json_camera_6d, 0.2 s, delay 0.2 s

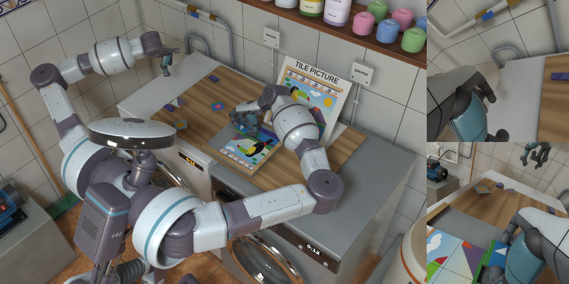R 128 -53 1796, -6 78 63, -74 -46 49, 29, tips 24 24 133, 25 93 135, 9 55 79. L -205 -338 1946, 8 67 74, -5 75 -67, 37, tips 23 -18 142, 23 -98 144, 9 -54 93. Base. Camera 1314, -8 -68 -73
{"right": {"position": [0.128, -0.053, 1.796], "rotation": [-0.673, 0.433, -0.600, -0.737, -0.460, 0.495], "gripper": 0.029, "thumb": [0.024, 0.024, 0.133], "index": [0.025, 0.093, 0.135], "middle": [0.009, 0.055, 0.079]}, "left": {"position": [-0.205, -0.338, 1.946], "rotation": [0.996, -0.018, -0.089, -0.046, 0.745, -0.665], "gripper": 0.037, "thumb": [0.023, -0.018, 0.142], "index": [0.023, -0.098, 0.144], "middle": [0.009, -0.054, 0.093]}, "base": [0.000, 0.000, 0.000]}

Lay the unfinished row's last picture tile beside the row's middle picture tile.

{"right": {"position": [0.128, -0.056, 1.793], "rotation": [-0.672, 0.433, -0.601, -0.738, -0.462, 0.492], "gripper": 0.031, "thumb": [0.024, 0.023, 0.133], "index": [0.024, 0.094, 0.137], "middle": [0.009, 0.055, 0.079]}, "left": {"position": [-0.205, -0.338, 1.946], "rotation": [0.996, -0.018, -0.089, -0.046, 0.745, -0.665], "gripper": 0.037, "thumb": [0.023, -0.018, 0.142], "index": [0.023, -0.098, 0.144], "middle": [0.009, -0.054, 0.093]}, "base": [0.000, 0.000, 0.000]}
